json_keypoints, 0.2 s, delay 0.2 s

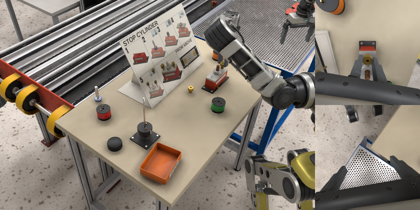R 402 -32 967, 0 0 -100, 0 100 0, 110. L 391 292 891, 0 0 -100, -87 -49 0, 24. Base. Camera -681 773 1699, 72 -12 -68, -17 -99 0
{"right": {"points": [402.1, -32.2, 1087.1, 402.0, -97.1, 967.1, 402.0, 32.9, 967.2]}, "left": {"points": [390.6, 292.0, 1011.4, 371.6, 281.4, 891.4, 409.8, 302.6, 891.4]}, "base": [0.0, 0.0, 0.000]}

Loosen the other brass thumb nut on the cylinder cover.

{"right": {"points": [402.1, -32.1, 1087.2, 402.0, -97.0, 967.2, 402.0, 33.0, 967.3]}, "left": {"points": [390.8, 292.1, 1012.3, 382.6, 286.3, 892.3, 399.0, 297.8, 892.3]}, "base": [-0.2, 0.0, 0.000]}
